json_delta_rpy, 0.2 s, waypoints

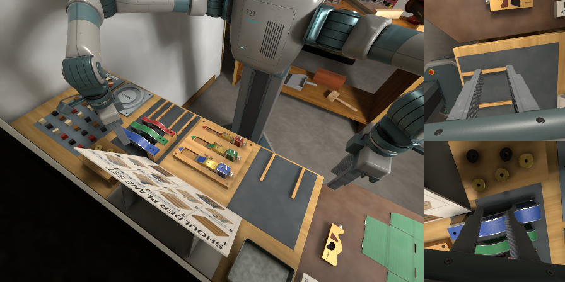R 678 -248 105, -1 1 -100, -41 -91 -1, 38. L 492 407 169, 0 0 -100, 100 -2 0, 40. Base. Camera 870 210 649, -51 -28 -81, -51 86 3

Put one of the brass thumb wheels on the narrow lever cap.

{"right": {"position": {"x": 43.7, "y": -25.3, "z": -3.0}, "rotation": {"roll": -0.6, "pitch": -0.3, "yaw": 1.0}}, "left": {"position": {"x": 0.3, "y": 0.2, "z": -0.1}, "rotation": {"roll": 0.1, "pitch": 0.0, "yaw": 0.0}}, "base": {"forward": 0.1, "left": -0.1, "turn_left": 0.0}}
